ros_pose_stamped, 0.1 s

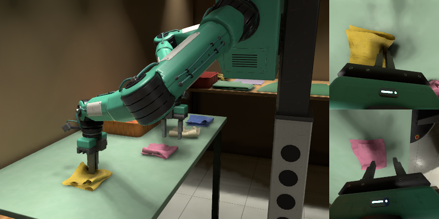R 305 147 78, 0 1 -100, -100 0 0, 52. L 496 401 15, 1 5 -100, 1 -100 -5, 8. Base. Camera -103 1239 489, 36 -90 -26, -93 -37 -1
right_pose: {position: {x: 0.3050, y: 0.1466, z: 0.0779}, orientation: {x: -0.707, y: 0.707, z: 0.001, w: 0.003}}
right_gripper: {position: 0.0519}
left_pose: {position: {x: 0.4959, y: 0.4010, z: 0.0148}, orientation: {x: -1.000, y: -0.003, z: -0.005, w: 0.026}}
left_gripper: {position: 0.0084}
base: {forward: 0.0000, left: 0.0000, turn_left: 0.000}

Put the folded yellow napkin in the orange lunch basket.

right_pose: {position: {x: 0.3054, y: 0.1467, z: 0.0778}, orientation: {x: -0.707, y: 0.707, z: 0.001, w: 0.003}}
left_pose: {position: {x: 0.4955, y: 0.4018, z: 0.0130}, orientation: {x: -1.000, y: -0.003, z: -0.002, w: 0.028}}
left_gripper: {position: 0.0076}
base: {forward: 0.0001, left: -0.0001, turn_left: 0.000}
